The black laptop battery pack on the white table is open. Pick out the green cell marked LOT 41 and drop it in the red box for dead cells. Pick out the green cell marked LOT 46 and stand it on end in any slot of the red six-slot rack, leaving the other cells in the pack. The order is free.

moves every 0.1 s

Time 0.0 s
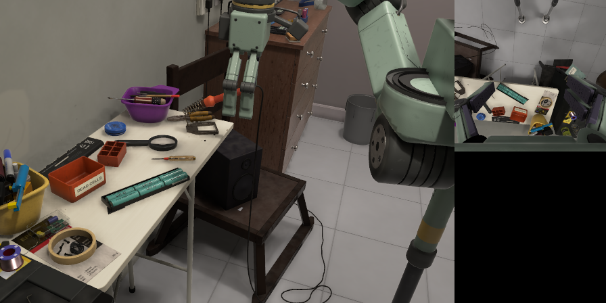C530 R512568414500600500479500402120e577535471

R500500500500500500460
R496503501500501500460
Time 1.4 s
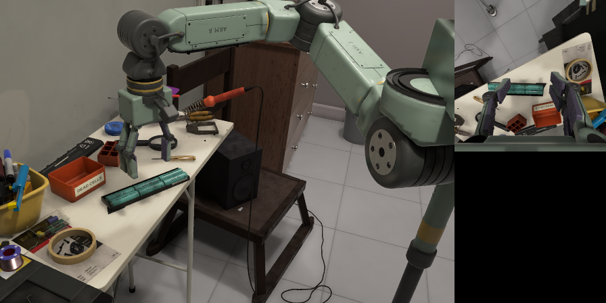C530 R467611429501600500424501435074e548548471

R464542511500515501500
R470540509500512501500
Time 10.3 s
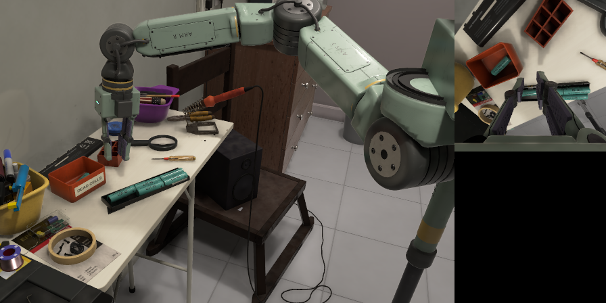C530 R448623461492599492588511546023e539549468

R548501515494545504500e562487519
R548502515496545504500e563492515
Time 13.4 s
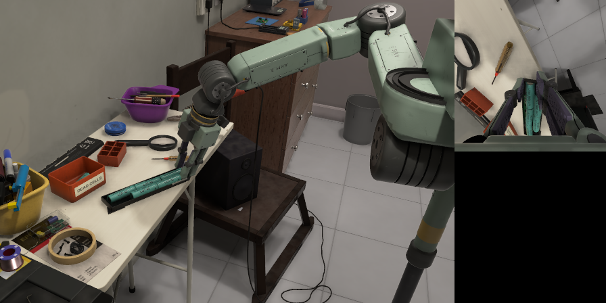C530 R484638471473595513563528427023e585551476

hold
hold
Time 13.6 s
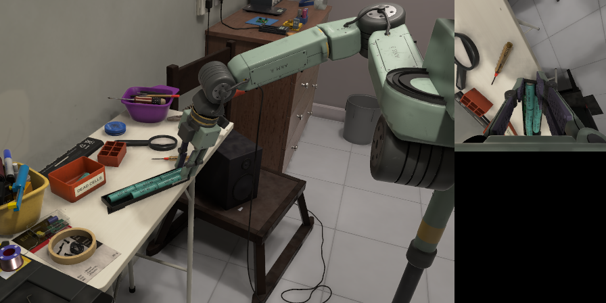C530 R484638471473595513563528427023e585551476

R500500500500500500477
hold
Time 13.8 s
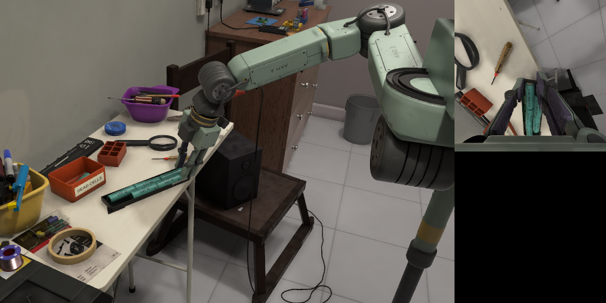C530 R484638471473595513563528427022e585551476

hold
hold
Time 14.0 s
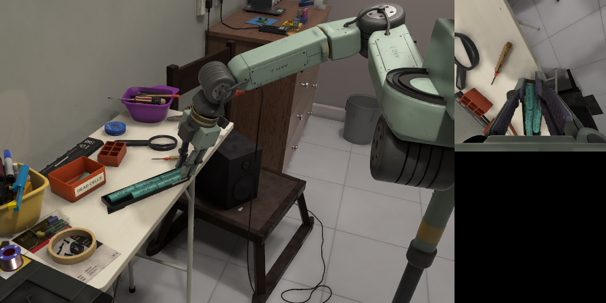C530 R484638471473595513563528427018e585551476

hold
hold
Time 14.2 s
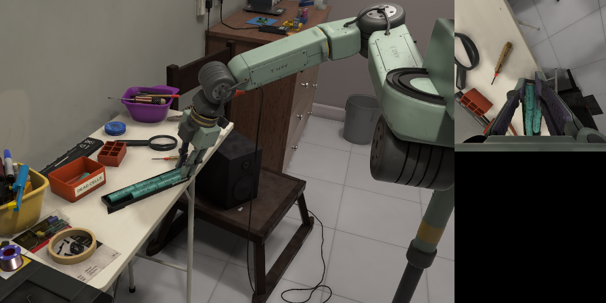C530 R484638471473595513563528427017e585551476

hold
hold
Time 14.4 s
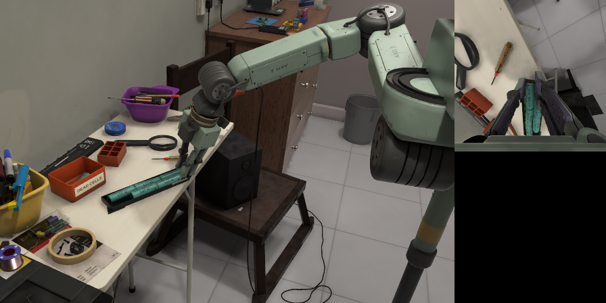C530 R484638471473595513563528427017e585551476

R500497500
R500493500
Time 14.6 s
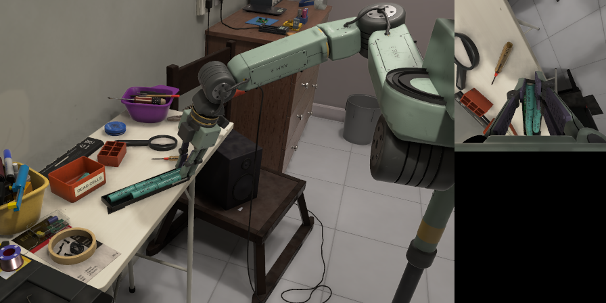C530 R484638471473595513563528427017e585551476

R500487500
R500482500
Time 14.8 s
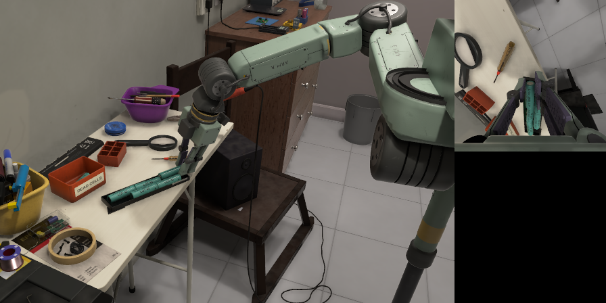C530 R484635471473595513563528427017e586549476

R498484501501496500500
R496490501503491501500
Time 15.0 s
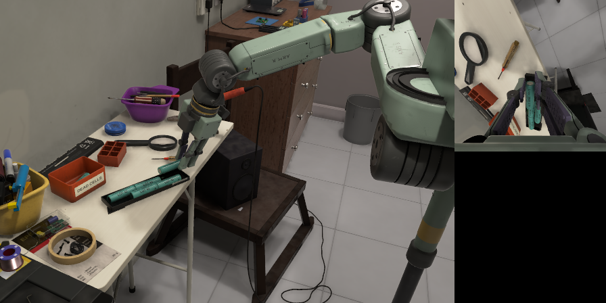C530 R484631471472595513565528429017e586548475

R491494502506484503500
R487494502508477504500
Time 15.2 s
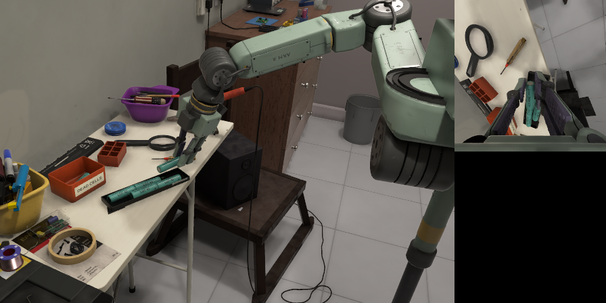C530 R483630471470595513569531435017e587548475

R484493503510473506500
R481492504512471507500
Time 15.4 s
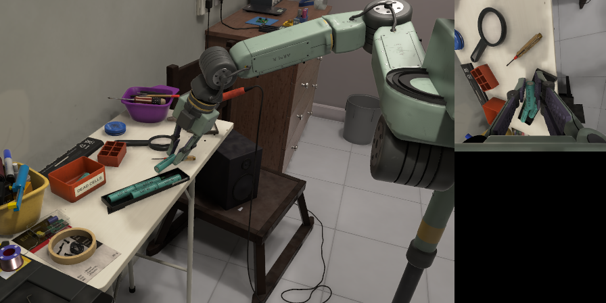C530 R478629472463592513581539457017e588549475

R479491504513471509500
R477490504514472510500
